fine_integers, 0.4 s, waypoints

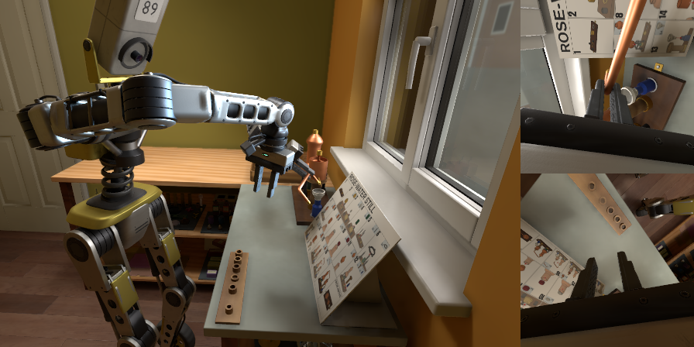R 470 8 264, -15 3 -99, -97 18 15, 31. L 543 266 228, 76 29 -59, -62 3 -78, 10. Base. Camera 695 -657 579, -31 88 -36, 94 34 2
46999,774,26430,19415,-23399,-1784,3071,54308,26592,22838,-16814,14983,-5297,1022,0,0,0

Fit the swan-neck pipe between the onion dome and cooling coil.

46982,755,26403,19392,-23387,-1791,3071,56954,40332,30622,-19636,15937,126,48,-4,-6,-1
